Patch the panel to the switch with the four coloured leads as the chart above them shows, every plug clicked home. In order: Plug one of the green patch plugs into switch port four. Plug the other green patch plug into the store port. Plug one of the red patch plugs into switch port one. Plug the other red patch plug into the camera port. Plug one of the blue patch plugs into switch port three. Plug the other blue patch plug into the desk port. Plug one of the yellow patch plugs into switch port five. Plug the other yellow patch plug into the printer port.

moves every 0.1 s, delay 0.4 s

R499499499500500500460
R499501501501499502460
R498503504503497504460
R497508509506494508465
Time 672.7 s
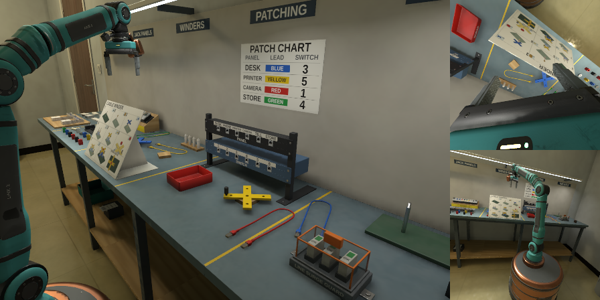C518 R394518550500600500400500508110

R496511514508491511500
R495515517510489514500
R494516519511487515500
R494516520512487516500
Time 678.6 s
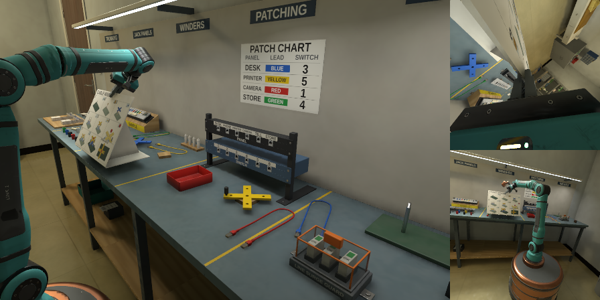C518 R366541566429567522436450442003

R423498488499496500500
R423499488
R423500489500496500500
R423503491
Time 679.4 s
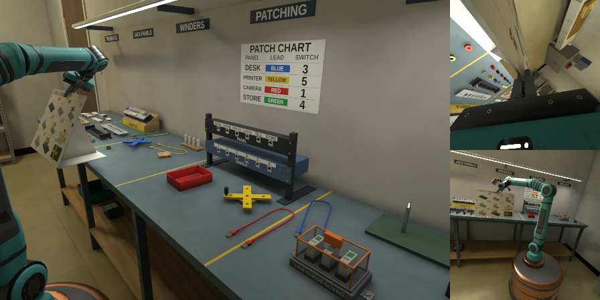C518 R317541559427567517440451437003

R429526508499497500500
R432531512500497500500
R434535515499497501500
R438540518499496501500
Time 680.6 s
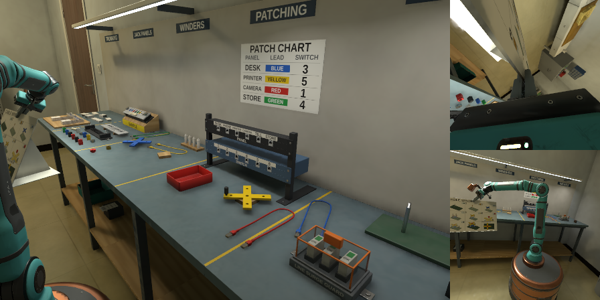C518 R254569570426566509447450431003

R467566518499498500500
R472568515
R476570513
R481571511499499500500
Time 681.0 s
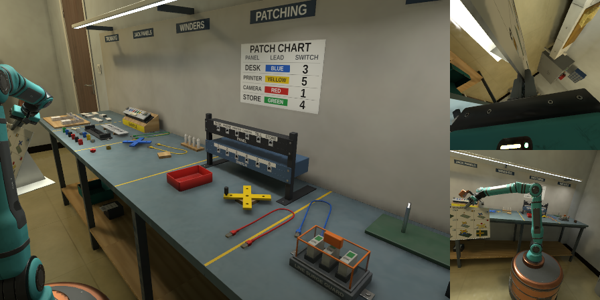C518 R239587578426566508449451430003

R485572508
R489574506
R492574504499499500500
R495575503
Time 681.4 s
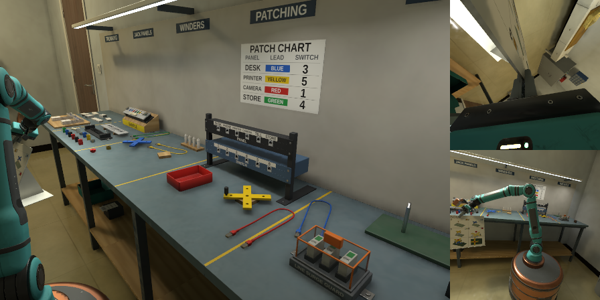C518 R230609583425566507450451429003

R496574503
R496575503
R496574503
R496575502
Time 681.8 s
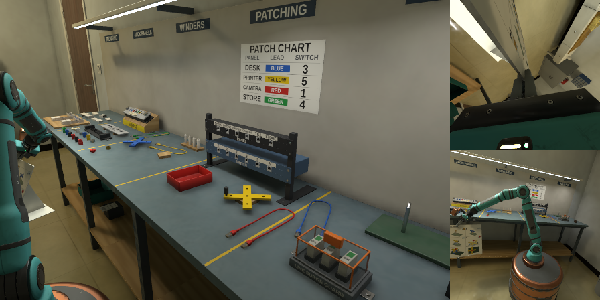C518 R226633586425566506450451428003

R496574503
R496574502499499500500
R496574503
R496574502
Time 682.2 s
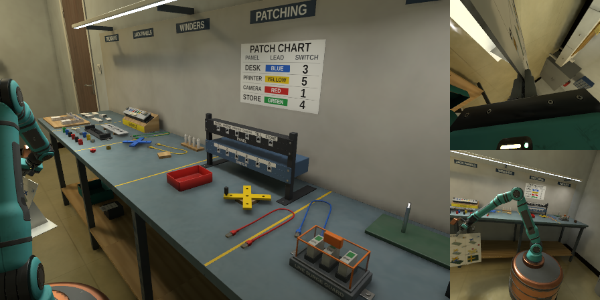C518 R224657587425566506451451428003

R496574503
R496574502
R496575503
R496575503
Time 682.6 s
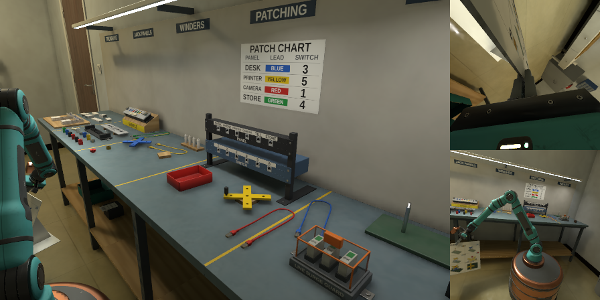C518 R223681588425566506451451428003

R496575503
R496574502
R496574502
R496574502499499500500
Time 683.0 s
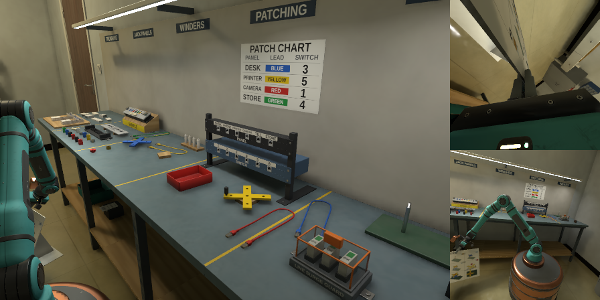C518 R221706590425566506451451428003

R496573502
R497567501
R499557501
R500543500
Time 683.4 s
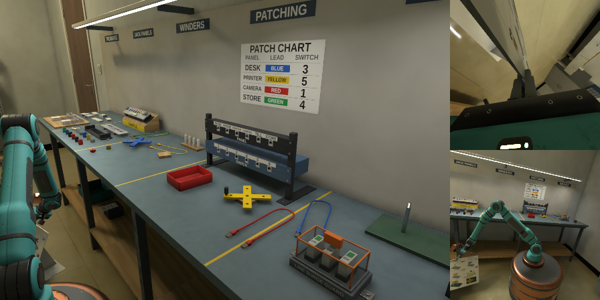C518 R220730591425566505451451428003

R501531500
R501522499
R501517499
R500510499
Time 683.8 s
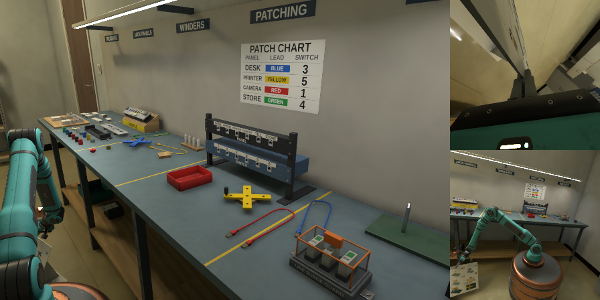C518 R218751591425566505452451428003

R500504500
hold
hold
hold
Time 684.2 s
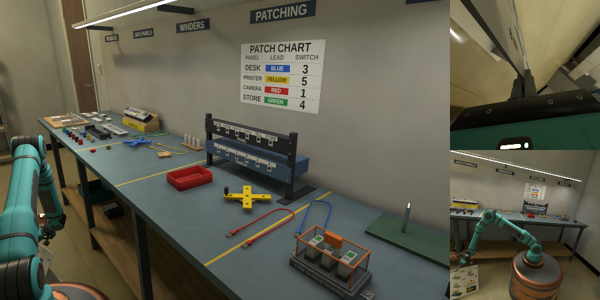C518 R219760591426567504452451428003

hold
R501498500
R502498500
hold
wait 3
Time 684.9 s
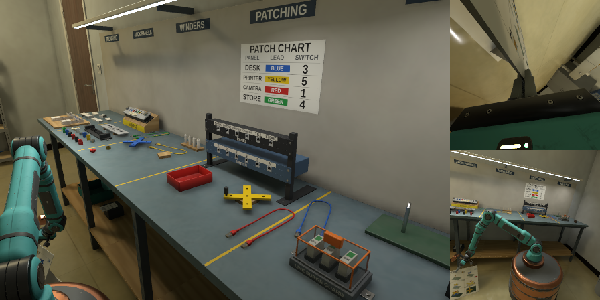C518 R219761591425567504452450428003

R500498499500500500526
hold
hold
hold
R502493503
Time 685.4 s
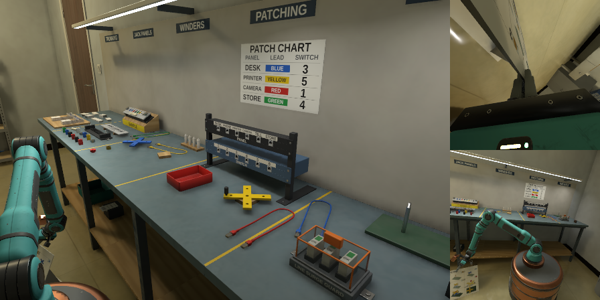C518 R219761592426567504452450428003

R505482508
R510467515
R515451520
R518439518502501499500
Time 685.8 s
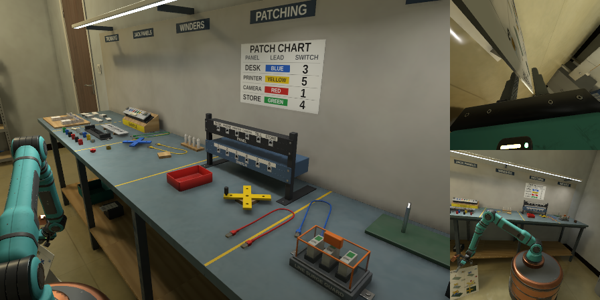C518 R219761591426567504451450428029

R519431510504502497500
R518427499506503496500
R517425491507503495500
R516425488507503494500
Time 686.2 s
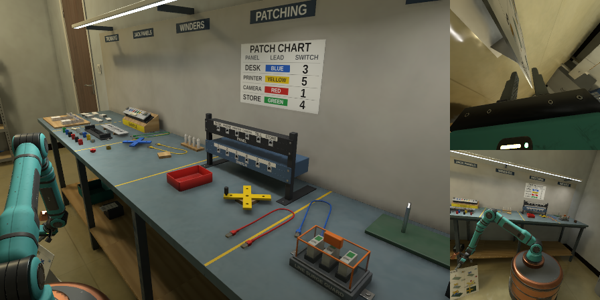C518 R222751596425567504451450428029

R516425486508503494500
R516426486508503493500
R516426485508503493500
R516425486508503493500
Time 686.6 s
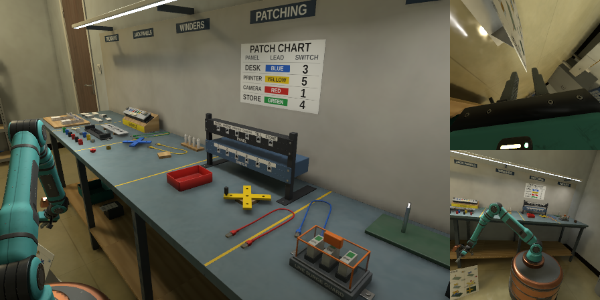C518 R228728596429569511447457427029

R516425486508503494500
R517425486508503494500
R517425486507503494500
R517425486508503493500
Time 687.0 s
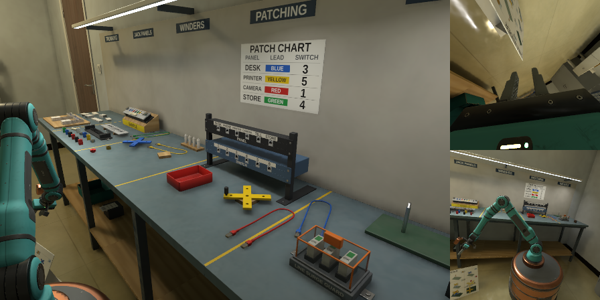C518 R233705592434573519442467425029

R517425486508503493500
R518425486508503494500
R520425487507502494500
R523426487506500495500
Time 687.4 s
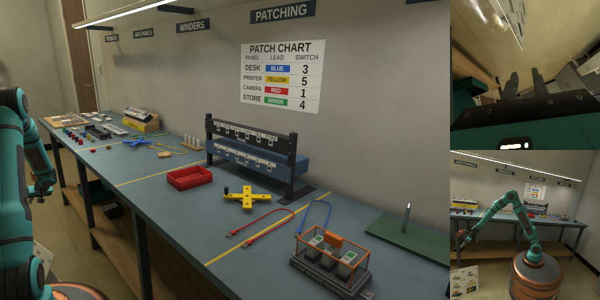C518 R238682588440575527438478425029

R526427489506498495500
R529428490505496495500
R531429491505495495500
R535430492504493496500
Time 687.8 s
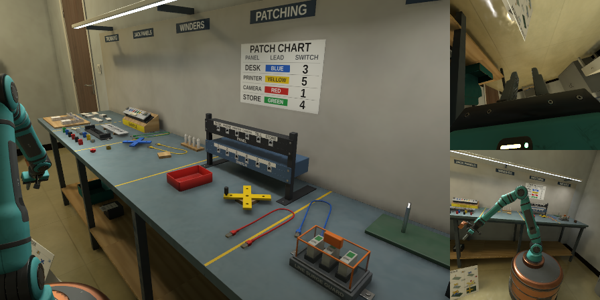C518 R243659584446577535434488425029

R537432492503492496500
R540433493502490497500
R543435494501488497500
R546437496500486498500
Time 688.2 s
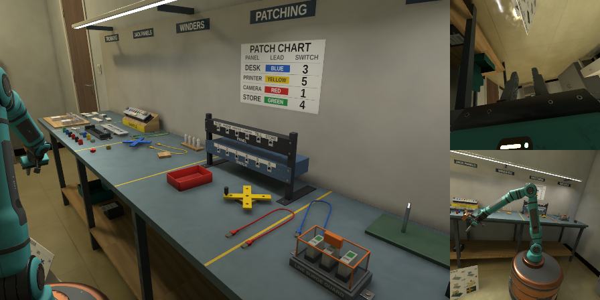C518 R252637581449577538437496422029

R548439497500485498500
R552443499499484498500
R555446500499483498500
R559452503499483498500
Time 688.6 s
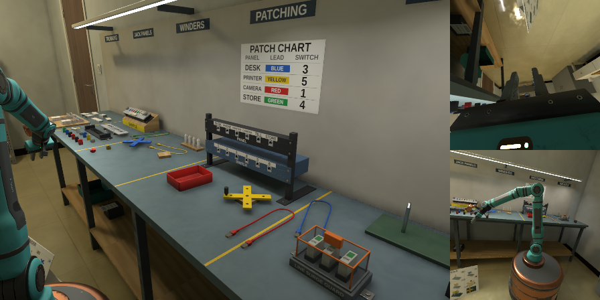C518 R265616579447578534446500416029

R563458506499482498500
R566464509499482498500
R569471512499481498500
R571479515499482499500
